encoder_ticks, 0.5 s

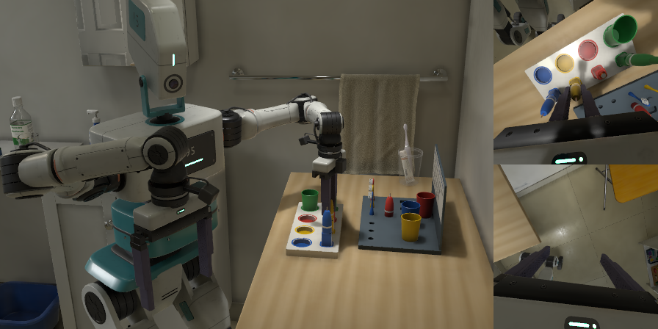R joints 127 49 -111 77 -69 103 -154, 497 -353 250, 0 0 -100, 0 -100 0, 128. L joints 85 82 -76 126 -85 98 55, 337 354 92, 0 0 -100, -19 98 0, 26. Torso joints 288. Base. Camera 1215 -938 816, -64 69 -35, 74 67 -4
3488,2609,789,2928,1262,3217,298,128,3011,2986,1181,3485,1076,3158,2672,26,288,0,0,2048

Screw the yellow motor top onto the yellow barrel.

3488,2610,789,2928,1262,3217,297,128,2994,2989,1199,3488,1074,3155,2323,0,288,0,0,2048
